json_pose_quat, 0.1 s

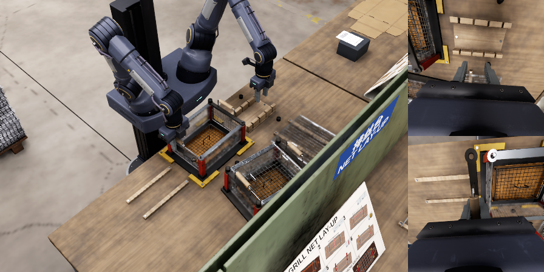R 380 -259 166, 1 0 -100, -3 100 0, 15. L 437 177 154, -1 0 -100, 0 100 0, 40. Base. Camera 1244 -926 1430, -48 46 -75, 71 70 -4
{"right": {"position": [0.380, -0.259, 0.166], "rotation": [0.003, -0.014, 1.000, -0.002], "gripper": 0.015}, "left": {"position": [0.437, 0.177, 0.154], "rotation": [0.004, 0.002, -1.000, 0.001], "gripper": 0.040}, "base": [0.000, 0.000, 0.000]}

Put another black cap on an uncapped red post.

{"right": {"position": [0.378, -0.226, 0.171], "rotation": [0.002, -0.012, 1.000, 0.000], "gripper": 0.000}, "left": {"position": [0.471, 0.213, 0.125], "rotation": [0.001, 0.002, -1.000, 0.000]}}
